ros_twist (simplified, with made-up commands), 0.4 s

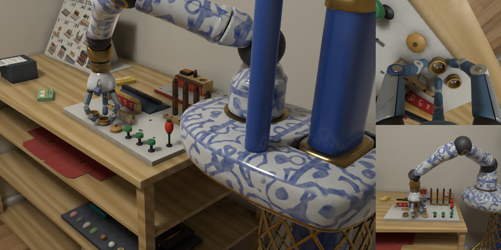R 556 124 45, 0 0 -100, 95 31 0, 48, tips 0 -32 146, 28 16 146, -28 16 147. Base. Camera -579 870 647, 64 -63 -43, -70 -72 1

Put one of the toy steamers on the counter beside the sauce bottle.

twist: {linear: {x: 0.000, y: 0.000, z: -0.030}, angular: {x: 0.00, y: 0.00, z: 0.00}}
gripper: {position: 0.048}
thumb: {thumb_x: 0.000, thumb_y: 0.000, thumb_z: 0.000}
index: {index_x: 0.000, index_y: 0.000, index_z: 0.000}
middle: {middle_x: 0.000, middle_y: 0.000, middle_z: 0.000}
cmd_vel: {linear: {x: 0.000, y: 0.000}, angular: {z: 0.000}}
